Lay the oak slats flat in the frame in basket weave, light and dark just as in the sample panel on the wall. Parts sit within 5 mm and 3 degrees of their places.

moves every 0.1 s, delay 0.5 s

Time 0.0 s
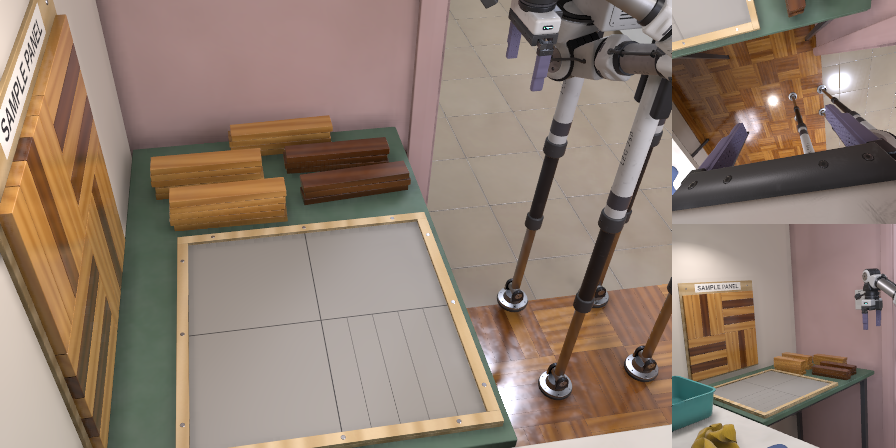C542 R588671546500600500482501598110e665655530

hold
B501502500
B505506501
B511513503
B516519504
B521526505
B525531506
B529535508
B532538509
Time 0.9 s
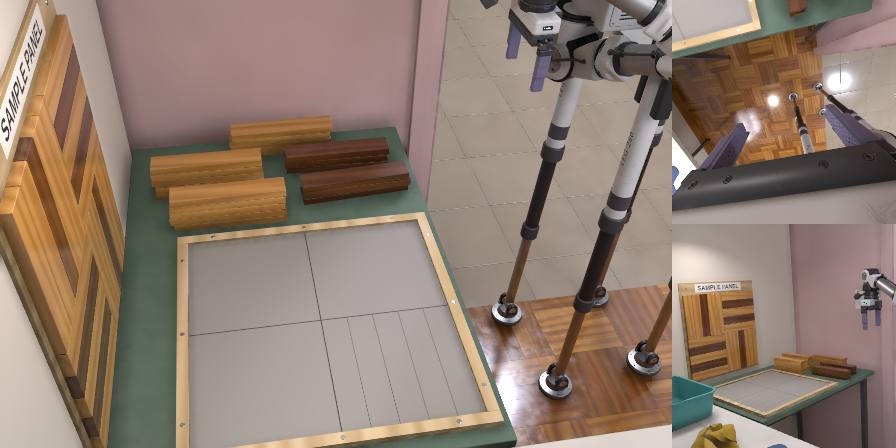C542 R587671545500600499482501598110e664655529

B534541509
B535543509
B536544509
B535543509
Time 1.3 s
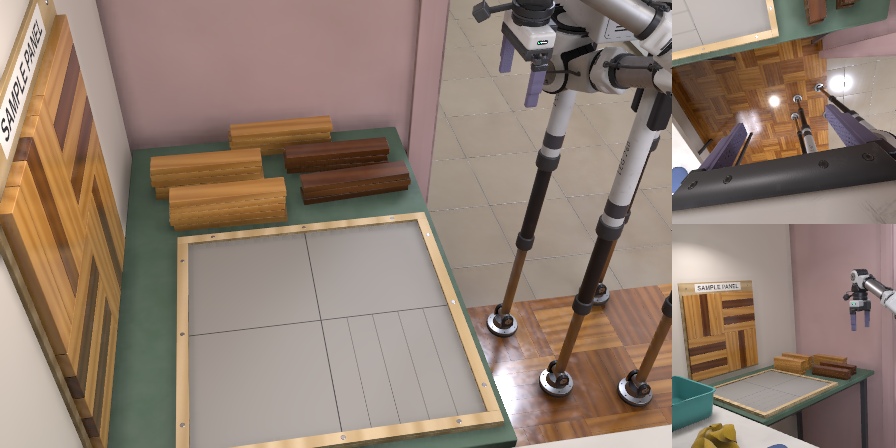C542 R582671533500600499481501598110e659655517

B534541508
B532538508
B529535507
B525531507
